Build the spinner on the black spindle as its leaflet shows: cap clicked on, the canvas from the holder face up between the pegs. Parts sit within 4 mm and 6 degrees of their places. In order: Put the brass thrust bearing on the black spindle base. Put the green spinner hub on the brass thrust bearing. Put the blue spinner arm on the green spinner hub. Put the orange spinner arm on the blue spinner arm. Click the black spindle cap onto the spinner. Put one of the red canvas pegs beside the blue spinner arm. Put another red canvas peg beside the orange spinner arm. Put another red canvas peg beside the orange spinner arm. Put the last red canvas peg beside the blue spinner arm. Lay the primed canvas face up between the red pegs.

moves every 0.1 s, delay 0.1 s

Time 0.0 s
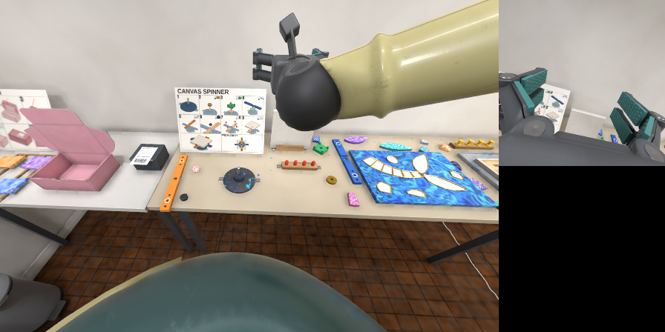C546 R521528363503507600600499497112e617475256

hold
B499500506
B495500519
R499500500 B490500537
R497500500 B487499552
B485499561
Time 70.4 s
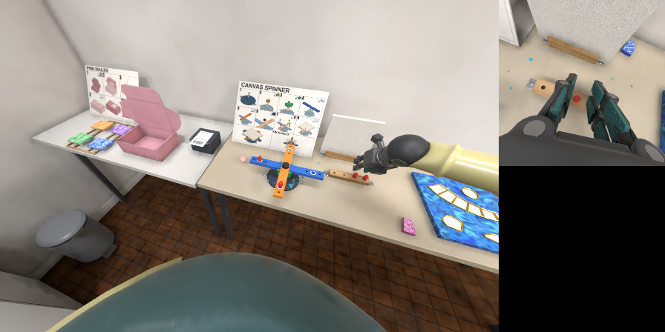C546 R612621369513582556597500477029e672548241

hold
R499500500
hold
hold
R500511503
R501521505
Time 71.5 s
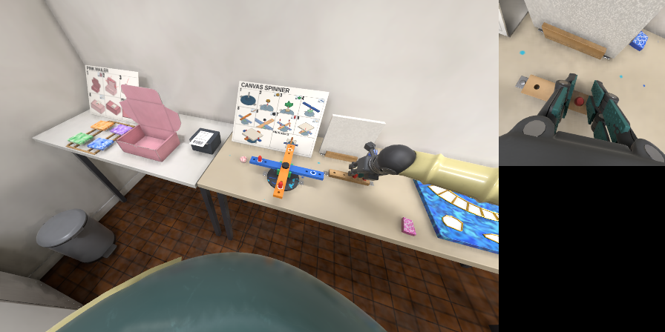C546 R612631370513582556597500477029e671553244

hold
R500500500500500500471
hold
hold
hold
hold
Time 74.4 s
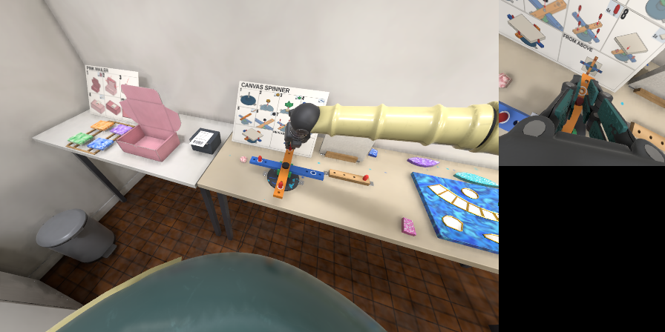C546 R543611392506582557599500489015e637537293

hold
R500500500
R500500502
R503502508
R506504513
R507504514
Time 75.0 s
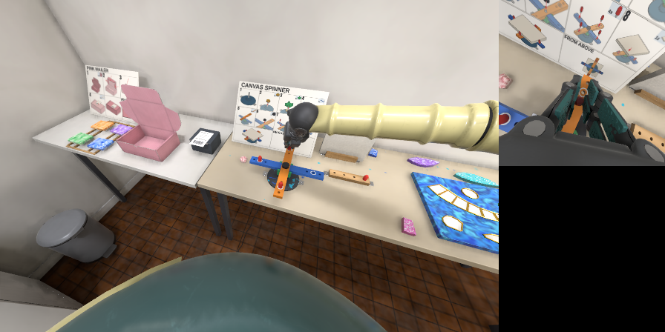C546 R543611393506582557599500489015e636538294

R506504512500500499500
R503505507
R500508502
R500510499501500500500
R500510499
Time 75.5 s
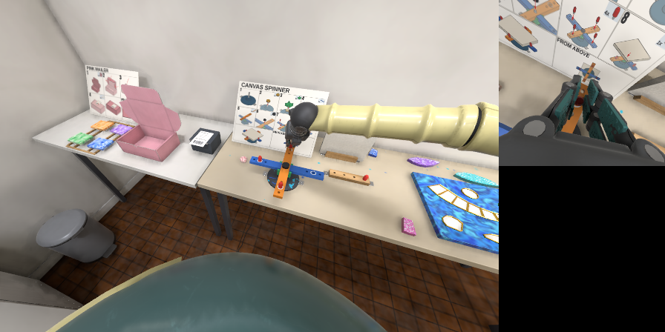C546 R545614398507582557599499489015e635540296

R500506500
hold
hold
hold
R500500500500500500514
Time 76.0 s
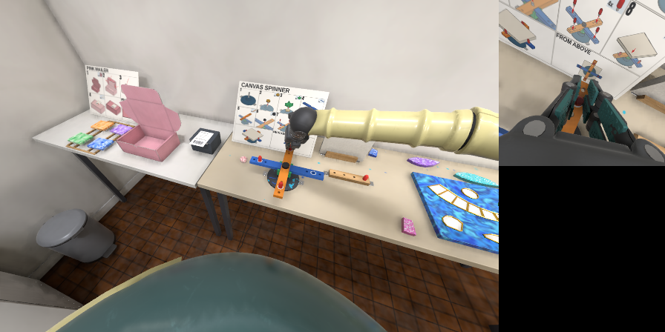C546 R546617398507582557599499489015e635541296

hold
hold
hold
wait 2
R499491500
R500482499
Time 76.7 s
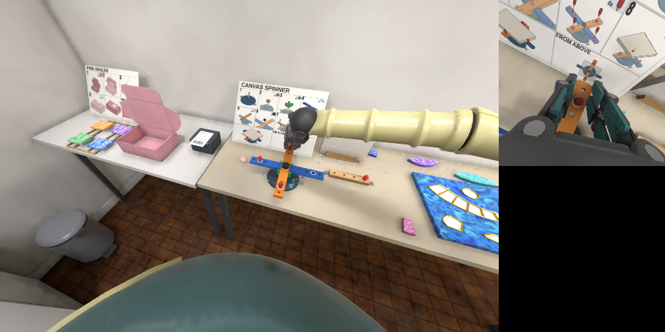C546 R546617398507582557599499489029e635541296

R505478497
R512482494499501500500
R527489488499502500500e519497479
R540497483500503500500e528501470
R547503480500503500500e531505466
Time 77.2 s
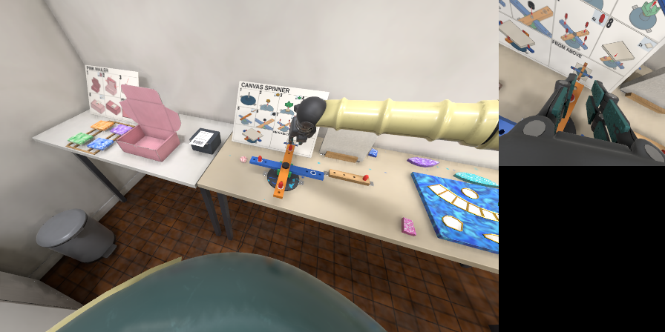C546 R551608395508582557599499488029e640536290

R548506479499503500500
R548509480499504500500
R548510480499504500500
R548511480499503500500
R548511480499503500500e525511462
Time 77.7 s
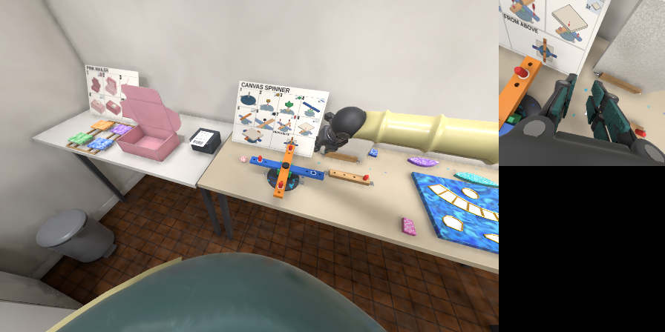C546 R577611384511582556598500481029e655539271

R548510480499504500500
R548510480499504500500
R548510480499503500500
R547510480499503500500
R543509482499503500500e515510464
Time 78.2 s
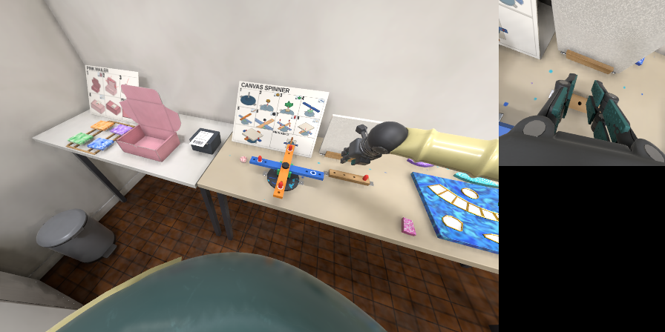C546 R603617374514583554597500476029e667544250

R537508484499503500500e512511469
R528506488
R519504492500502500500
R510502497
R503501499
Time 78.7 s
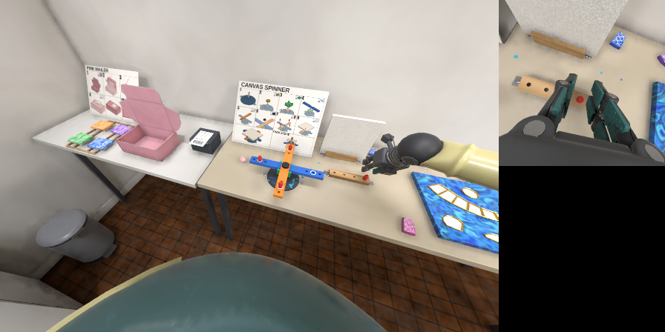C546 R621621366515584553596500472029e673548236

hold
hold
R500510503
R501521505
R501525504
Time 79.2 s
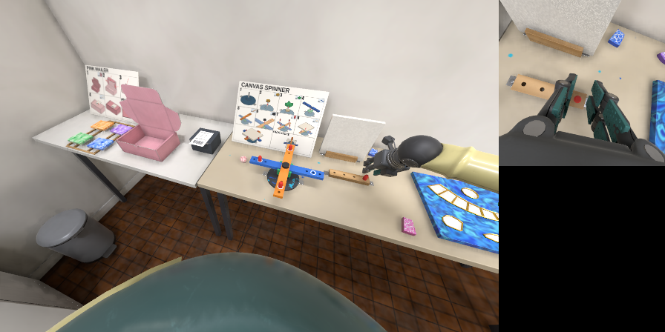C546 R622624367516584552596500471029e673549236

R500520502
R499511500
hold
hold
hold
R500500500500500500471
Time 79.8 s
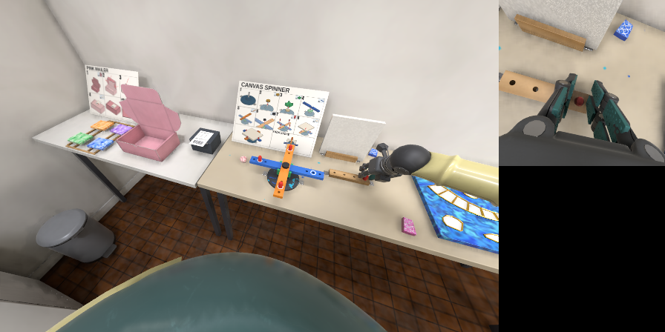C546 R622631367516584552596500471029e673553238

hold
hold
hold
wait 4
R499491500
R497482500
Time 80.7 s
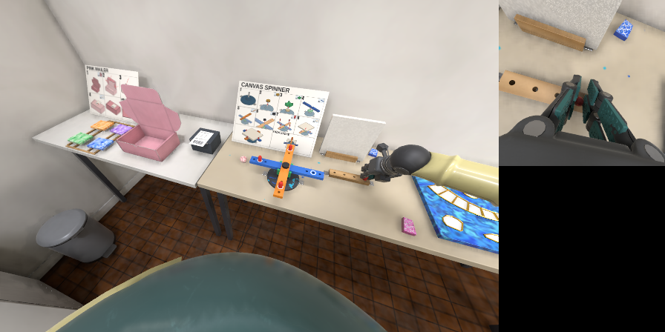C546 R622631367516584552596500471015e673553238

R487477498
R475478497500499500500
R462480495500498500500e494490513
R454482494e493489517
R450482492500498500500e490487521
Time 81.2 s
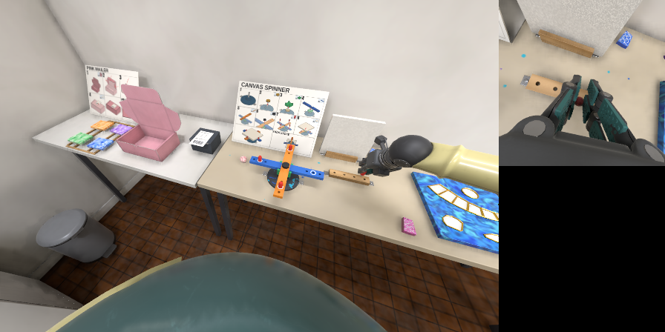C546 R612621366515584553596500472015e672547240

R449482493e489485523
R450482493499498500500e487484525
R450483493e485483527
R448486492500498500500e484485528
R448490493500498500500e482487531
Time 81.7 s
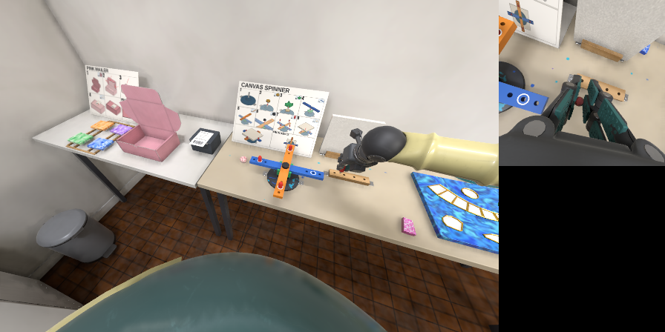C546 R586612362514584553597500475015e665539252

R452497493500498500500
R458502495
R468504496500499501500
R478504497500499501500
R489503498
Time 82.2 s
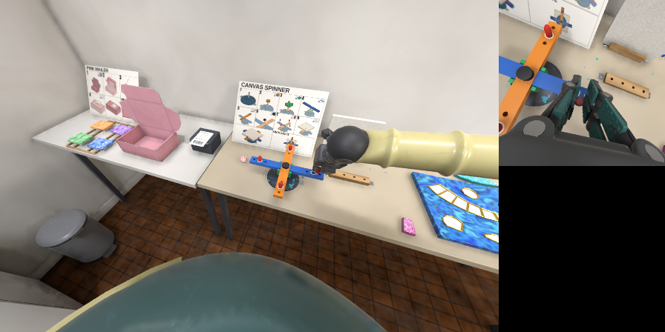C546 R563610358513583554597500477015e656534268

hold
hold
hold
hold
R504501507
R507503513
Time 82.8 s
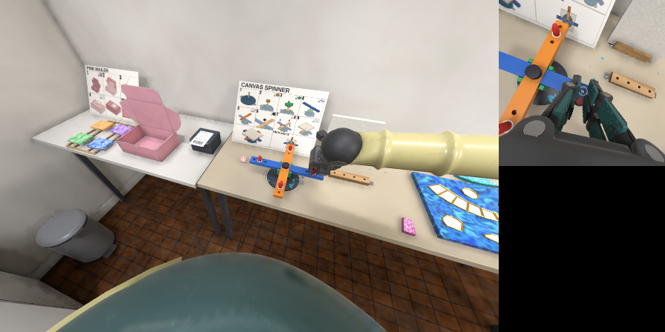C546 R560611358512583554598500478015e655534270

R507503514
R506503511
R503505506500500499500
R501508502
R500510500
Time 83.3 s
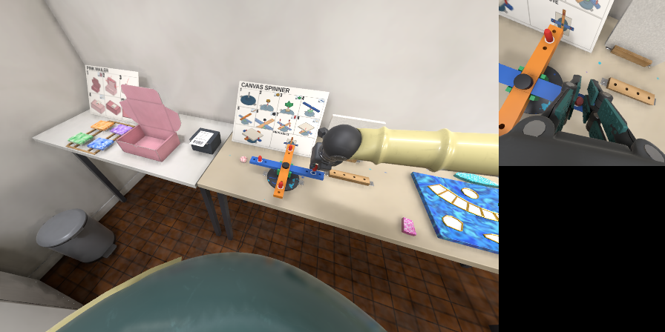C546 R563613364512584553598500478015e655536271

R500510500
R499506500
hold
hold
hold
